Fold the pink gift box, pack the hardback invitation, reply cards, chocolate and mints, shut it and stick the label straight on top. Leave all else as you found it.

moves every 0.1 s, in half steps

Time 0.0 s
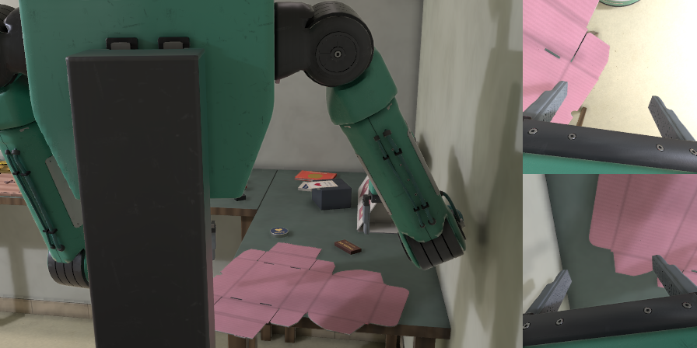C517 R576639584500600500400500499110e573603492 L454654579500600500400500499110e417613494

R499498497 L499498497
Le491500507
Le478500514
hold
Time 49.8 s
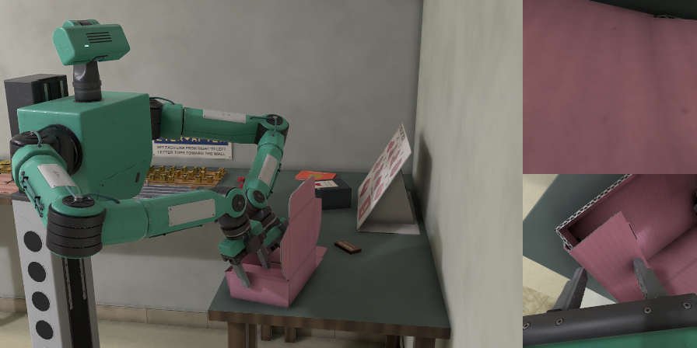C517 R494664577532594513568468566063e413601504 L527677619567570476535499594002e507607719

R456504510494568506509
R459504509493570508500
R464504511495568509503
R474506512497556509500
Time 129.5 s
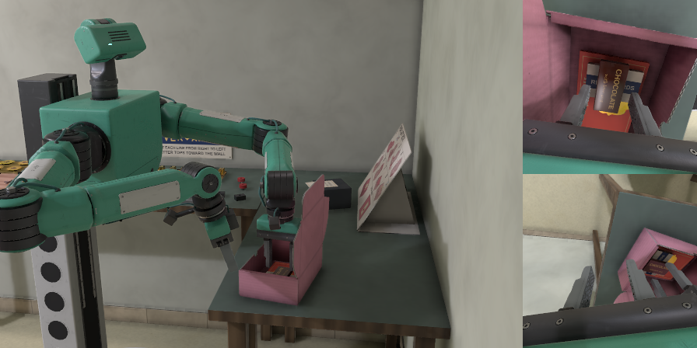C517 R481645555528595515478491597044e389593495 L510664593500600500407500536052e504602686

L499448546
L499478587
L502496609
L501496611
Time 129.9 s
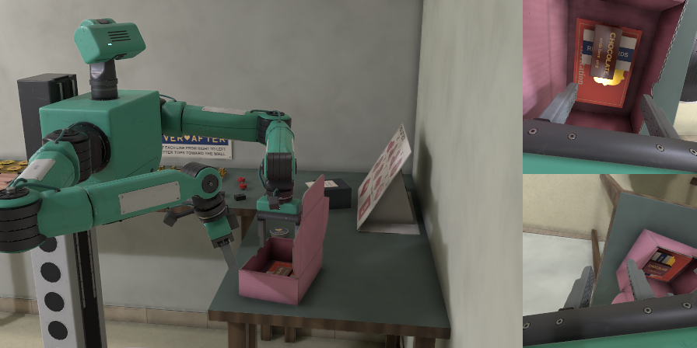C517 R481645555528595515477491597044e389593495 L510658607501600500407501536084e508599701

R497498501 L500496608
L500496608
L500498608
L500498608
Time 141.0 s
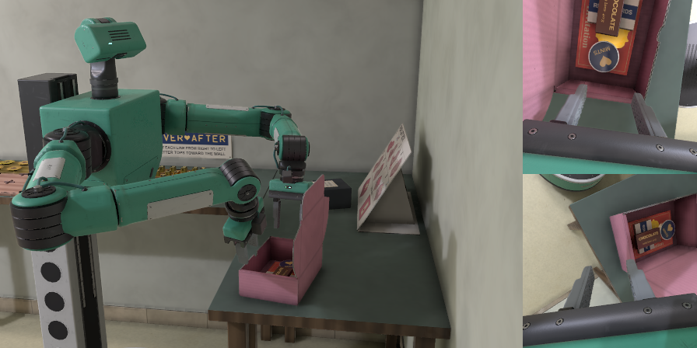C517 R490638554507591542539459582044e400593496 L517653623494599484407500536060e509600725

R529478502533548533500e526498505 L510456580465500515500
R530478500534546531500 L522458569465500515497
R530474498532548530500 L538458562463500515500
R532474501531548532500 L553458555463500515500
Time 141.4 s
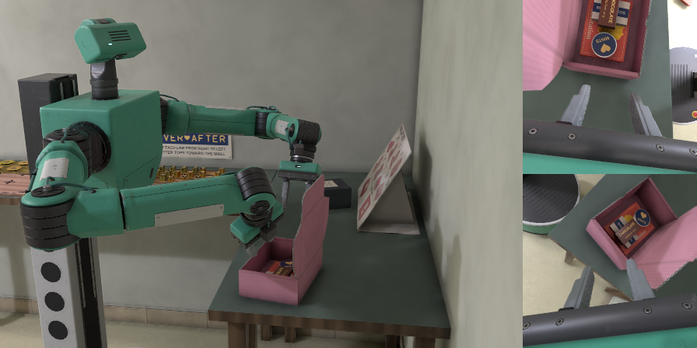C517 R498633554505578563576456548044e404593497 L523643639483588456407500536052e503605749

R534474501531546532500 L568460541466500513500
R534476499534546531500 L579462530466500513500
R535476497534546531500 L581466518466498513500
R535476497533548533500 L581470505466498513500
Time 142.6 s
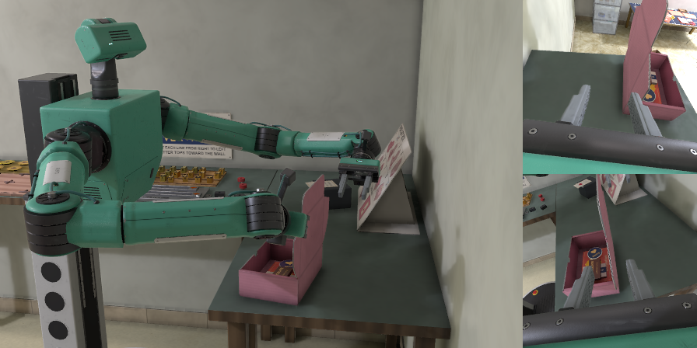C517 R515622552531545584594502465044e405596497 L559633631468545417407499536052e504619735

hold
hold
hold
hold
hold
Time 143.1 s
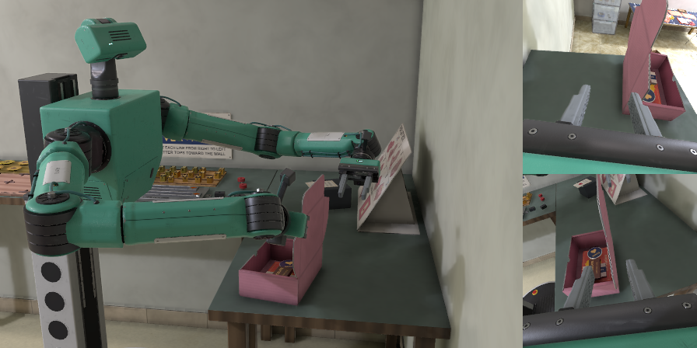C517 R515622552531545584594502465044e405596497 L559633631467545417407499536052e504619735

R497496503
hold
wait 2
R496510524e506500502 L487500500501500503500
R497524545501500503500e509504503 L477500498
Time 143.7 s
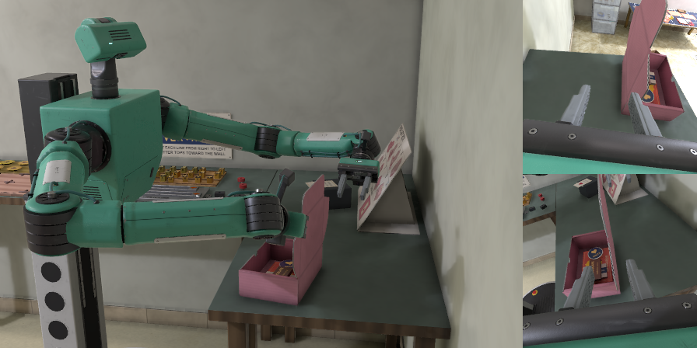C517 R514624555530545584594502465044e405596497 L557633630467545417407497536052e504618735

R505534565e527506507 L481500500501500503500
R517538572e538512511
R525538574e548516515
R522536569
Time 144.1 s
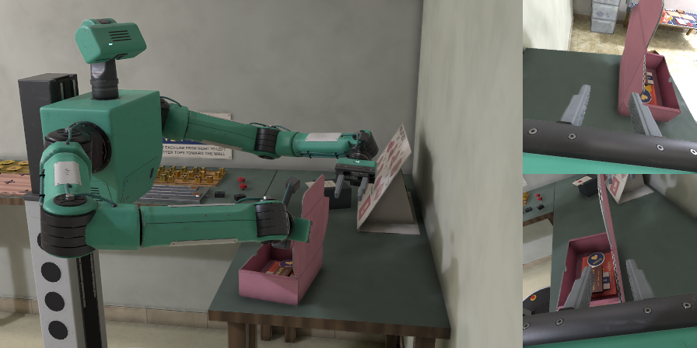C517 R518631567530545584594504465044e411598499 L556633630467546417407496536052e504619736

R512520544
hold
R497498501
R498498499500502500460
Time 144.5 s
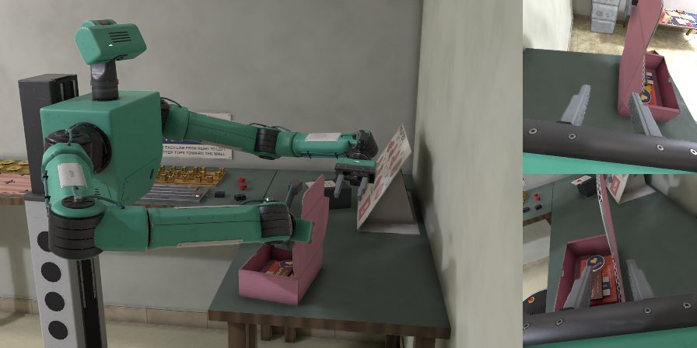C517 R519634573530545584594503465044e414600500 L556633630466546418407496536052e504620737

R499498502500502500460 L497498501
R499498502500500500460
R497496501500500500479
hold
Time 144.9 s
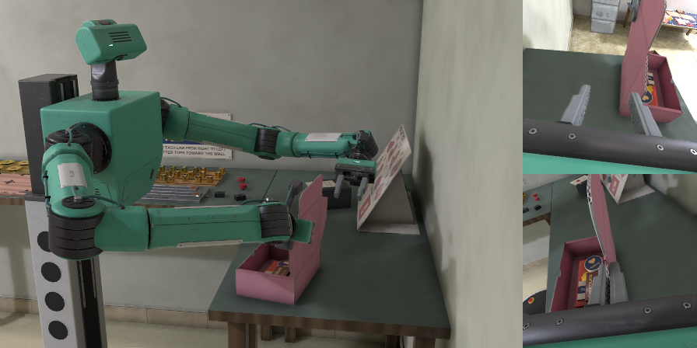C517 R520634573531545584593504464003e414600500 L556633630466545418407496536052e504620737

hold
L496502499
L485522478
L470540458
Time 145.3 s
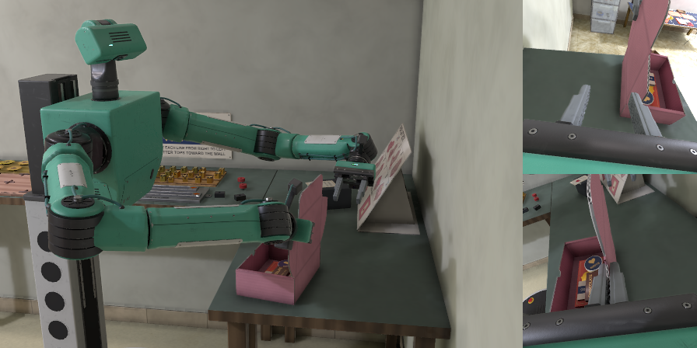C517 R519634573531545584593503464003e413600500 L554636627466546418407496536052e504621736

R499498502 L457532470
L452510498
L449498512
L449496505
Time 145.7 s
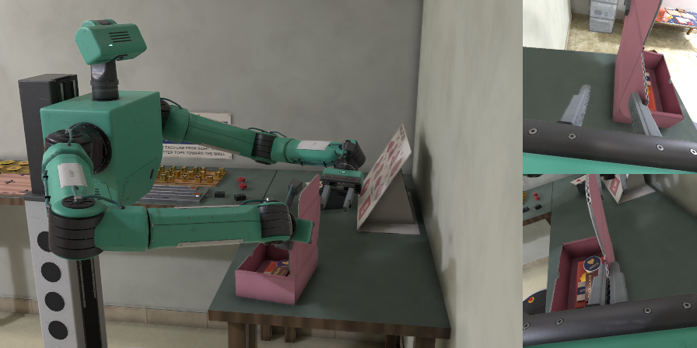C517 R519634573530545584594503465003e414600500 L545639626467546417407497536052e501625740

L451496493
R499498502500502500500 L454496482
L458498475
L463498468e500500487
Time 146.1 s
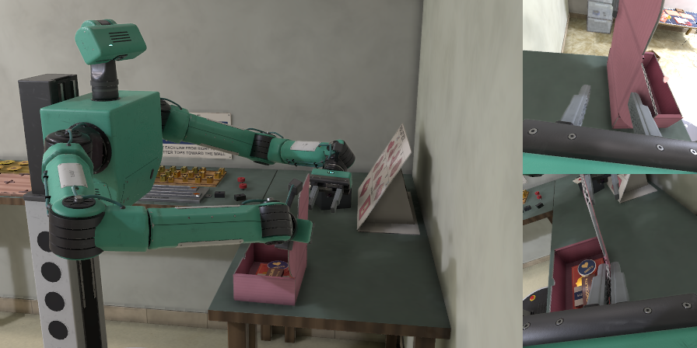C517 R519634572529546584594504466005e414600500 L537639622467546418407497536052e500626743

L465498462e502498482
L470496460498500499492
L479498459
L489500460500500500480
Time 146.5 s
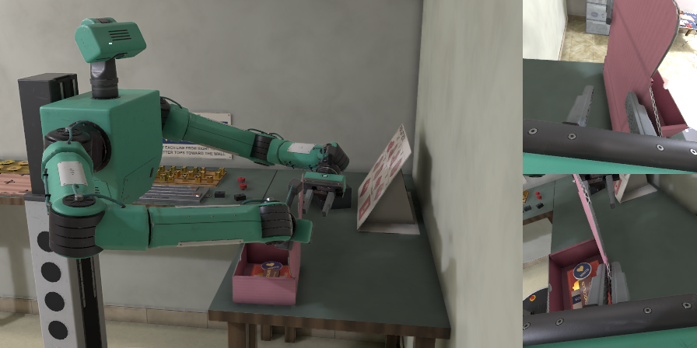C517 R519634572529546584594504466006e414599500 L532639615467545417407497536043e501626739

L501500468
L507498479500500500482
L506498489
L502498494
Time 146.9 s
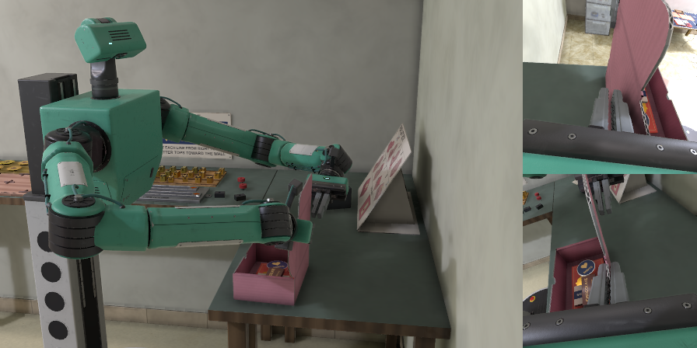C517 R519634572529545584594504466004e414599500 L533639610466546418407497537005e502626734

hold
hold
L498498499
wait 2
R502498507500502500537
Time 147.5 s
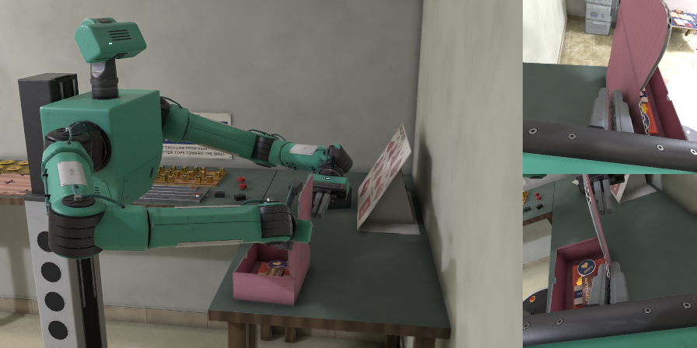C517 R519634572529545584594504466004e414599500 L533639610466546418407497537005e502625734

hold
R501498504
hold
hold
hold
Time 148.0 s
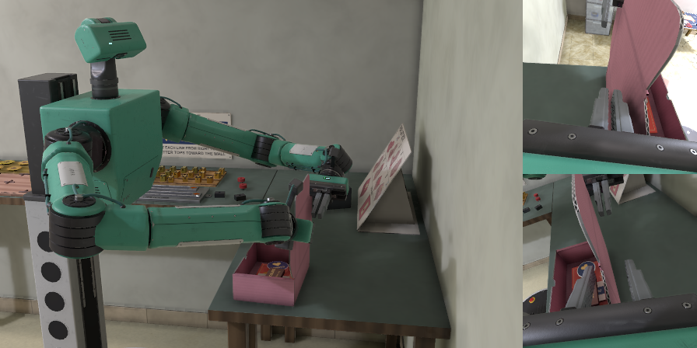C517 R520634573530545584594504465041e414599500 L533639610466546418407497536005e502625734

R493490485
R482472455
R473460431
R471456426
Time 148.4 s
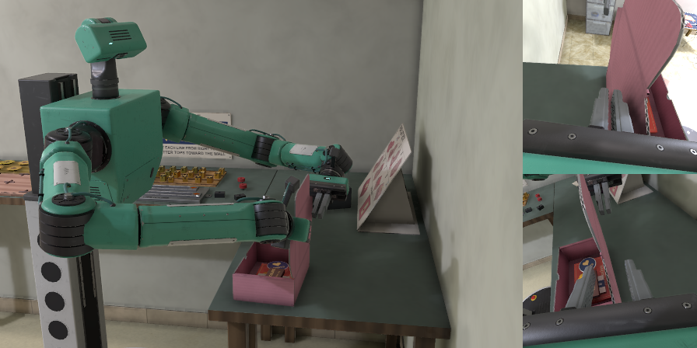C517 R517630564530545584593504465041e409598499 L533639610466546418407497536005e502625734

R483466433500500500512
R504486440
R529512453
R552534461
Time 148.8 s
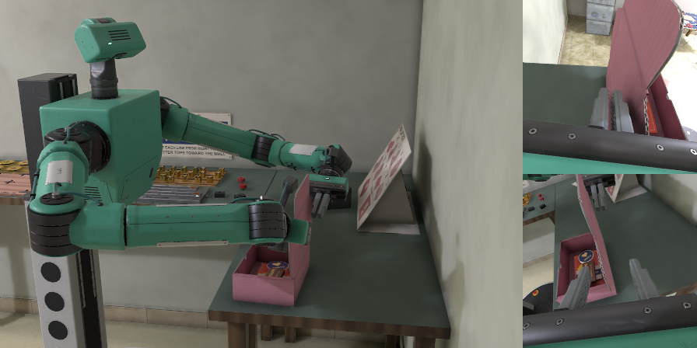C517 R516626552530545584593504464053e407597498 L533639610467546418407497536005e502626734

R555550490
R538562530
R507552551
R476524545
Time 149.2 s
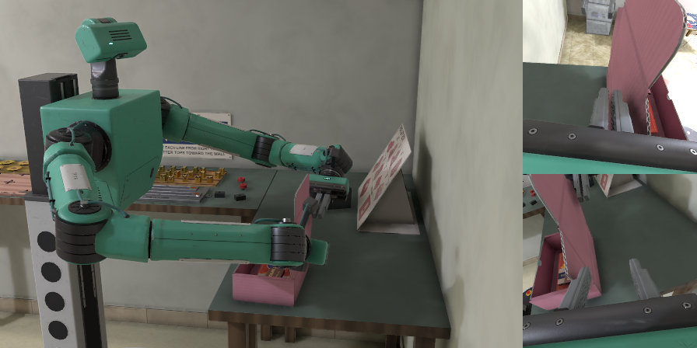C517 R525638554529545584594504465053e416602501 L534639610466546418407497536005e502625734

R460502530
R456496529e468492489
R466496537e479490493
R475496546500500500500
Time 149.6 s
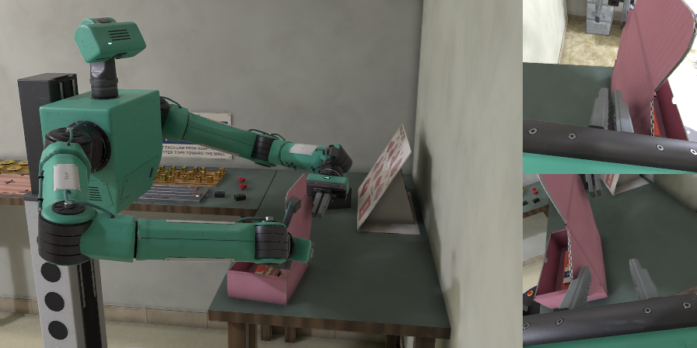C517 R517639559530545584593504464052e409601499 L534639610466546418407497536005e502625734

R485496554
R493494561
R502494566
R507498570
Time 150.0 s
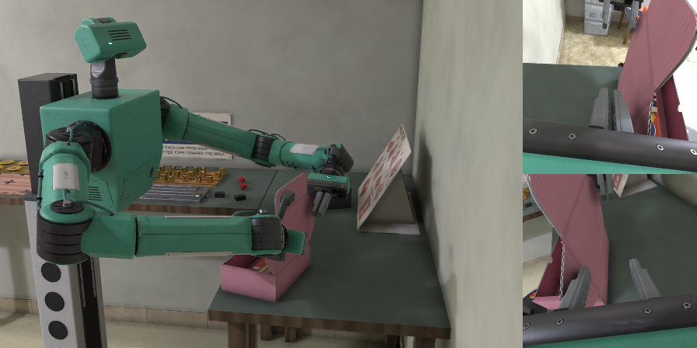C517 R515638569529545584594504466053e410601499 L533639610465545418407497537005e502625734

R511500548498502499491 L499500497500496500500
R516496538
R522496529500502500483
R522496523 L496498501
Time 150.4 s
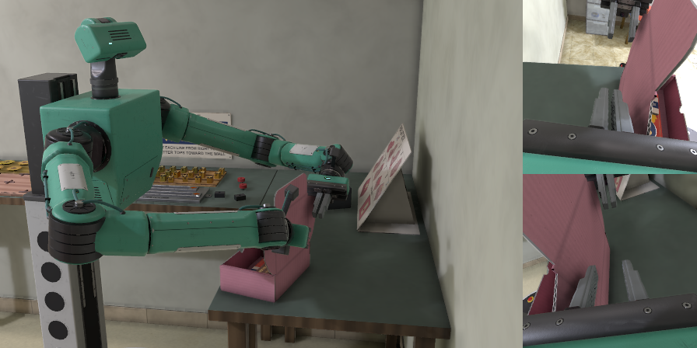C517 R518638576530545584594503465026e414602501 L534639610466545418407497536005e502625734

R517498517
hold
hold
hold
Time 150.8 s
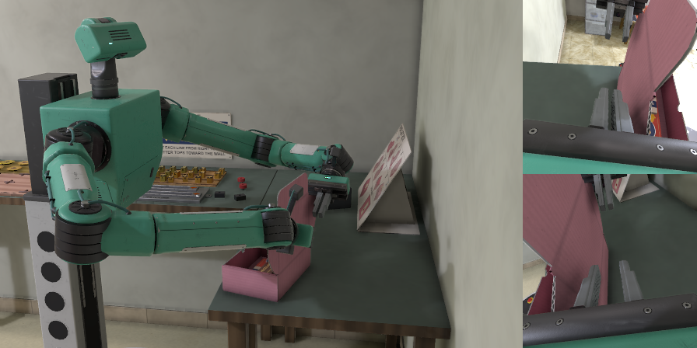C517 R520638577529545584594503466026e416602501 L534639611466545418407497537005e502626734

R504498512500504500483
hold
hold
hold
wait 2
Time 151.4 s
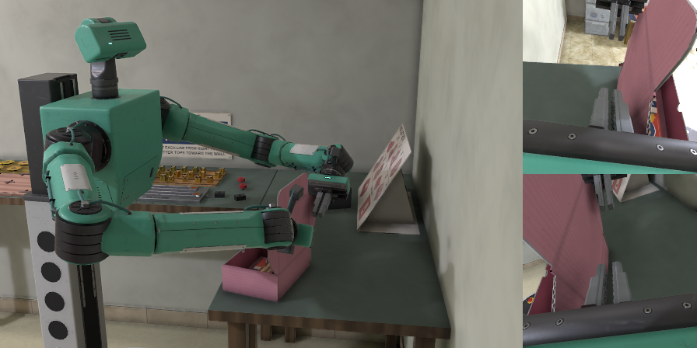C517 R520638577529545585594503466009e416602501 L534639611466545418407497537005e502626734

R504500512498504499535
R500500511
R490494503
R479486486
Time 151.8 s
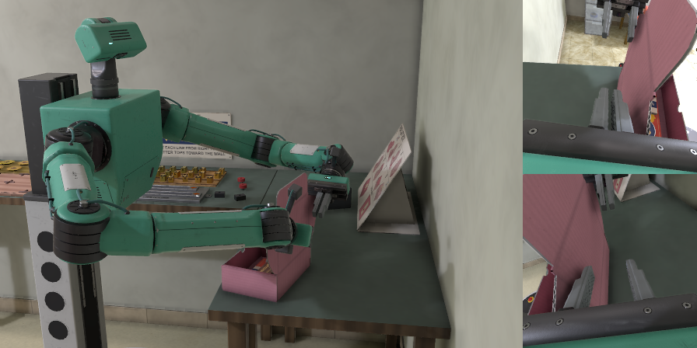C517 R519638576529545584594503466044e415602501 L534639611466545418407497537005e502626734

R473474461
R473462433e457480485
R485448433492502504508e480468491
R512436460478500507500e518452502
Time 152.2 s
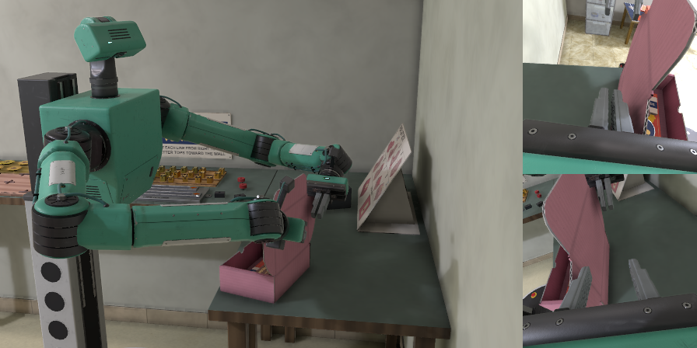C517 R515631565530547583593503464051e408598498 L533639609466546418407497536005e502625734

R532432486467500510500
R540428495463500510500
R538428494462500512500
R535432496462500512500
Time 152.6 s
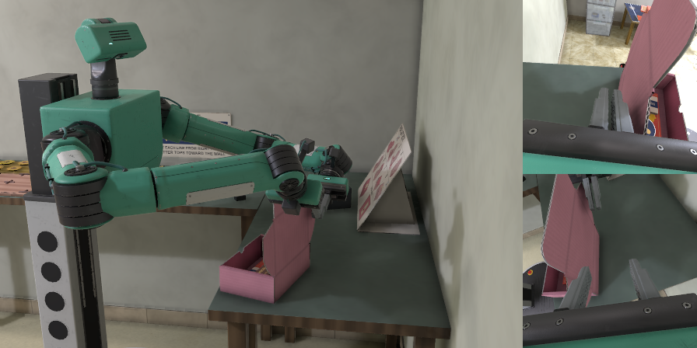C517 R523615562525570567593502464052e418586502 L533639610467545417407497536005e502626734

R535440504463498510500
R533456516463498510500
R529472527464498513500
R525486536465500515500
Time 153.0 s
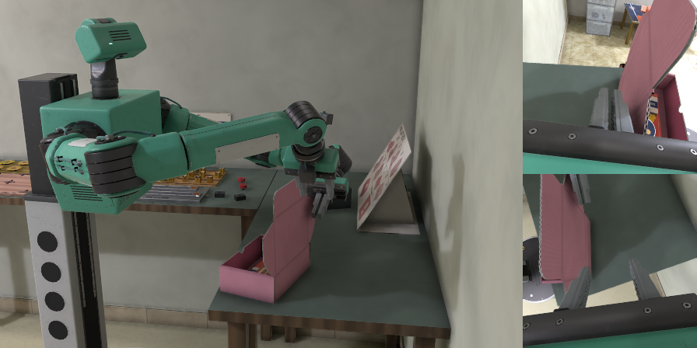C517 R530608565517587547594501465052e431574510 L533639610467545417407497536005e502626734

R523496544465500515500e572448561
R521504550463500515500
R519506553463500515500
R521508556465500515500
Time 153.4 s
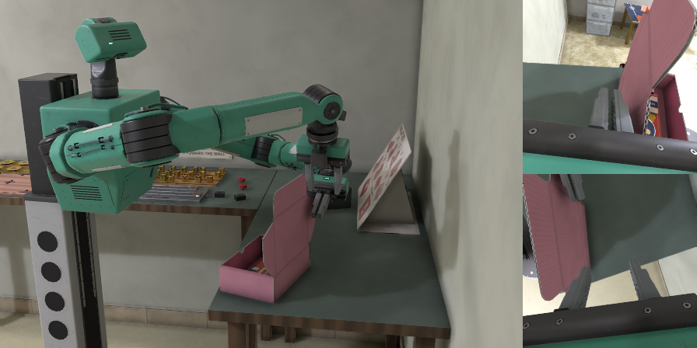C517 R535609576506597523593502464052e445564523 L533639610467545417407497536005e502626734

R521506554466498513500
R519506553465498515500
R515502541473500512500
R507500522485500505500
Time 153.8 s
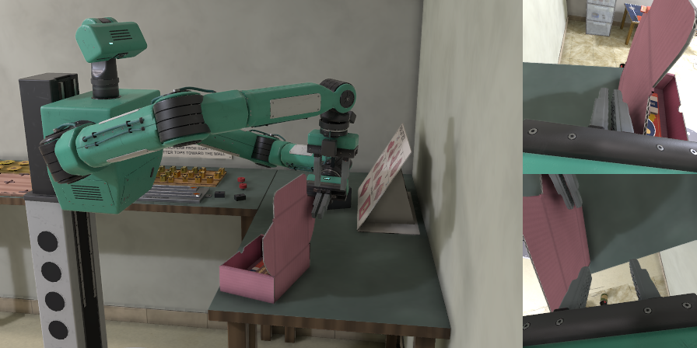C517 R539610585497600502593504464052e457558539 L533639610467545417407497536005e502626734

hold
R495498496
hold
hold
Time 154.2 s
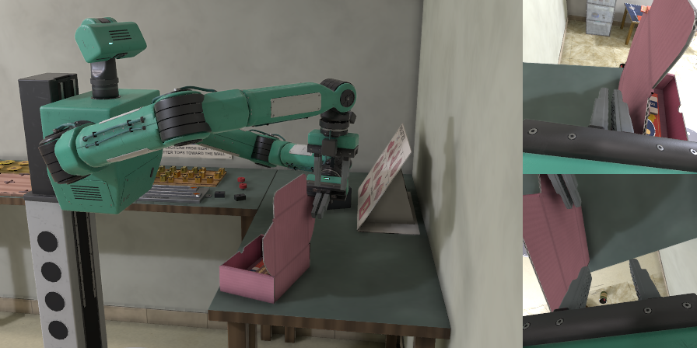C517 R539610585497600501593503464052e458558540 L533639610467545417407497536005e502626734

hold
R499500502
hold
R498500499
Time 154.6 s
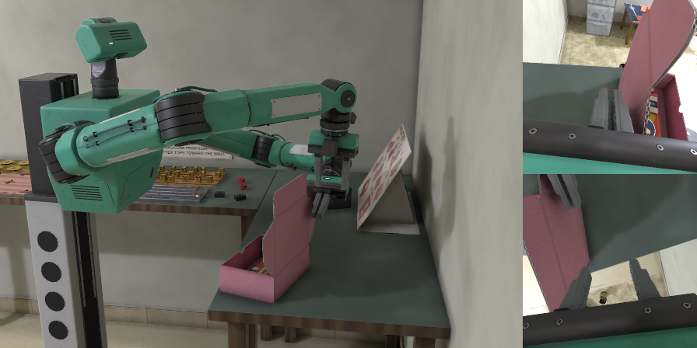C517 R539610585497600501593503465052e458558540 L533639610467545417407497536005e502626734

hold
hold
R478498484513504494492 L519488526501514498500
R459500465526506488500 L542480551499524496500
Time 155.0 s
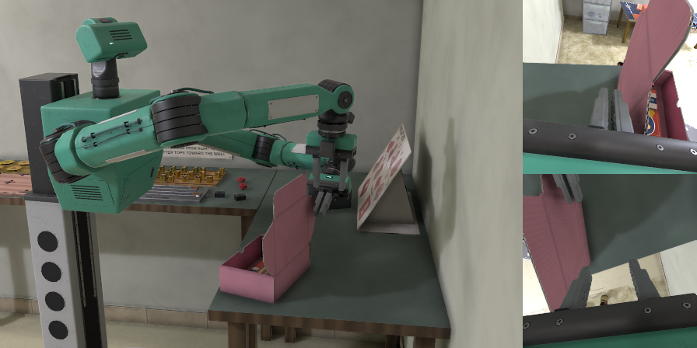C517 R537610583499600506593503463044e456558538 L536638613462545419409497541005e502625733

R450500449533508484500 L557476562499520497500
R450500450533508484500 L556480558501508498540
R452498456531508485500e420532419 L557482562500502500540
R451498457531508485500e418534427 L553484565500500500535
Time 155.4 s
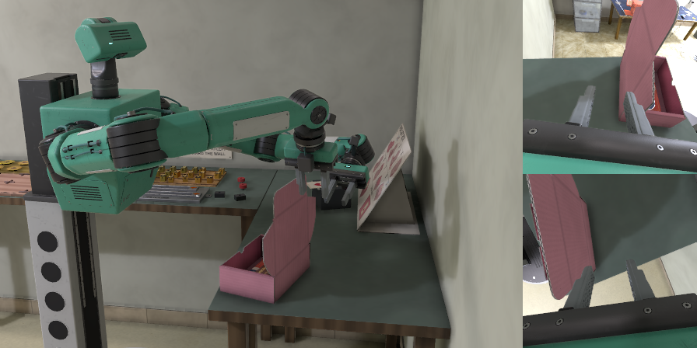C517 R527611573512595528591501459044e439565518 L548634626457545422412498547046e504621733

R451498457532508486500 L533488544
R451498457532508486500 L511496517
R451500464532508486500
R452504475533506484500
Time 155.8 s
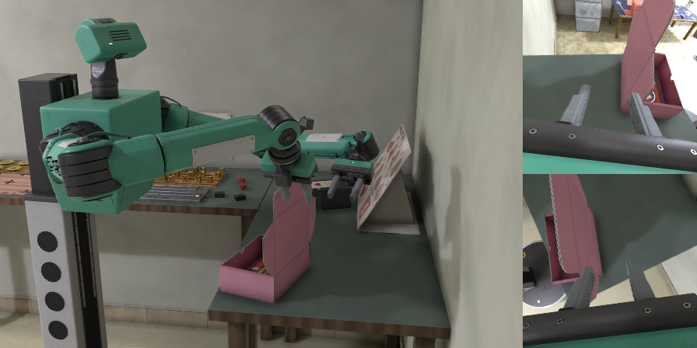C517 R517611565524584548589502454044e421573504 L551633629457545422412498547052e504619734

R455510490531504483500
R459510502531502483500
R461512514531500485500
R460514518531500483500
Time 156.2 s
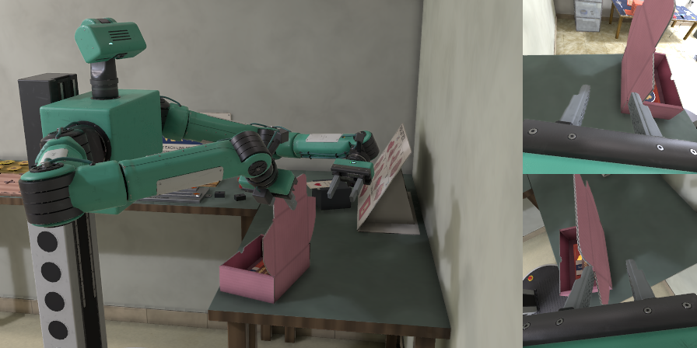C517 R509614565533568565588502453044e405583498 L551633629457545422412498547052e504619734

R459516520531500483500 L499498502
R460514518531500485500
R474508512520500490500
R489502507
